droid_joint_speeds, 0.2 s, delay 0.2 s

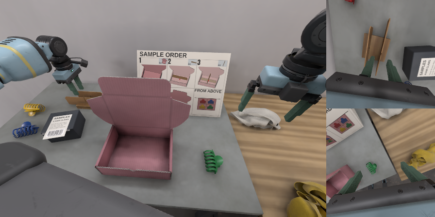R joints 109 31 -63 96 87 -115 63, 510 -165 1068, 0 0 -100, 0 -100 0, 110. L joints 109 65 -84 62 88 -90 -79, 531 587 940, 1 0 -100, -97 -24 -1, 35. Torso joints 429. Base. Head 19 46. Camera 178 26 1340, 66 22 -72, 32 -95 0

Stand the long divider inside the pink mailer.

[0.00, 0.01, 0.00, 0.01, 0.00, 0.00, 0.01, 0.00, -0.25, -0.07, 0.01, -0.06, 0.01, 0.25, -0.03, 0.68, 0.000, 0.000, 0.000, 0.00, 0.00, 0.00]
